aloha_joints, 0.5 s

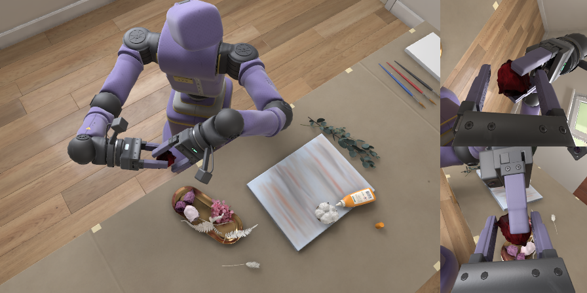R joints 102 10 -29 50 -65 89 -72, 488 25 214, -17 97 -18, 91 22 34, 42. L joints 115 35 -56 84 -77 73 56, 494 35 212, 39 -74 -55, -14 -63 76, 56. Torso joints 98. Camera 767 192 906, -43 -5 -90, -17 98 2
[2.009, 0.619, -0.980, 1.458, -1.342, 1.272, 0.985, 0.82, 1.783, 0.180, -0.510, 0.871, -1.126, 1.560, -1.258, 0.61, 0.098]

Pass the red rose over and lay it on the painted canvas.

[2.010, 0.617, -0.979, 1.453, -1.340, 1.275, 0.985, 0.72, 1.783, 0.180, -0.510, 0.870, -1.126, 1.561, -1.258, 0.61, 0.098]
